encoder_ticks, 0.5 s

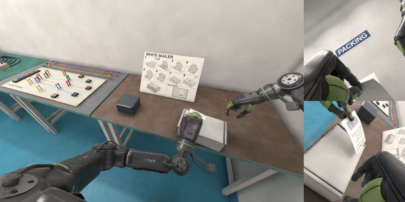R joints 76 38 -62 58 105 -86 -68, 576 -231 1000, 0 1 -100, 7 100 1, 18, tips 14 24 124, 15 70 125, 6 43 75, -10 40 66, -21 39 60. L joints 36 12 -80 101 -73 -74 91, 500 -63 1017, 96 -12 -26, -26 3 -97, 0, tips 15 -41 124, 17 -50 125, 6 -45 63, -10 -43 56, -22 -41 51. Torso joints 450. Base. Head 18 42. Camera 104 24 1425, 71 23 -67, 31 -95 0
2913,2475,1338,2708,3246,1070,1272,18,14,24,124,15,70,125,6,43,75,-10,40,66,-21,39,60,2463,2186,1140,3197,1214,1207,3088,0,15,-41,124,17,-50,125,6,-45,63,-10,-43,56,-22,-41,51,450,0,0,2048,2252,2525

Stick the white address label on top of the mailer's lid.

2914,2474,1338,2709,3245,1071,1274,18,15,24,124,15,70,125,6,43,75,-10,40,66,-21,39,60,2472,2072,1128,3082,1201,1213,3102,0,17,-60,115,21,-29,116,6,-45,63,-10,-43,56,-21,-40,51,450,0,0,2048,2252,2525
